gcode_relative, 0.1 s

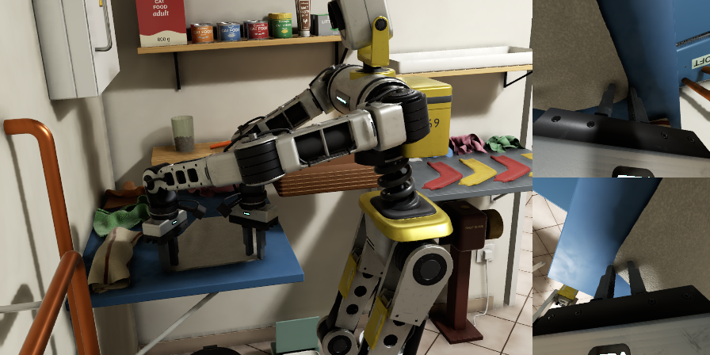R 341 47 16, 0 0 -100, 74 -68 0, 23. L 543 60 16, 1 0 -100, 53 85 0, 23. Base. Camera 452 1213 588, -12 -94 -31, -99 14 -5

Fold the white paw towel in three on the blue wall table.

T1 G91 G1 X0.7 Y-1.5 Z0.1 A-0.1 B-0.2 C0.0 S19.8
T2 G91 G1 X-1.2 Y-0.3 Z0.0 A0.0 B0.0 C0.0 S19.8
